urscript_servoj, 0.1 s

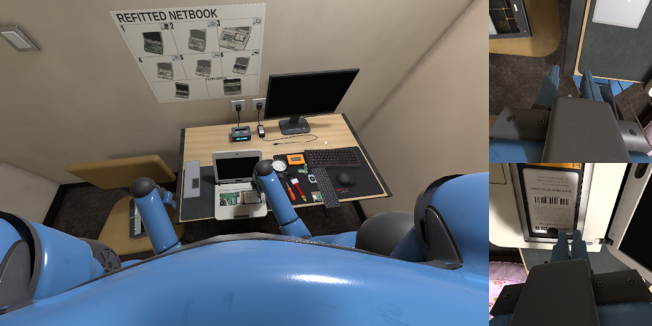R joints -19 -3 103 0 -100 -86, 396 -106 799, 0 0 -100, 97 26 0, 9. L joints 23 -12 122 0 -109 -24, 330 325 855, 0 1 -100, -1 -100 -1, 34. Torso joints 705. Base. Head -5 60. Camera 96 -5 1614, 49 -4 -87, -8 -100 0
servoj([-0.3350, -0.0602, 1.8028, 0.0001, -1.7423, -1.4986]) # right
rq_move(231) # right
servoj([0.4073, -0.2095, 2.1235, -0.0049, -1.9110, -0.4180]) # left
rq_move(162) # left
set_torso([0.705])
set_base([0.000, 0.000, 0.0000])
set_head([-0.0809, 1.0515])

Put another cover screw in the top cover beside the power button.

servoj([-0.3294, -0.0613, 1.8106, 0.0002, -1.7494, -1.8125]) # right
rq_move(230) # right
set_base([0.000, 0.000, -0.0003])
